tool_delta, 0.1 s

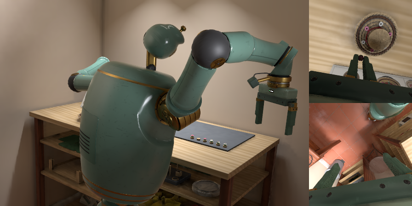R 373 287 1036, 0 100 0, -47 0 88, 110. L -281 454 1995, 0 100 -1, -76 1 65, 13. Base. Camera 565, 1 22 98, 100 -5 0

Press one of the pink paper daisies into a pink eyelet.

R500500500500500500500 L504535508499500500487 B500500500
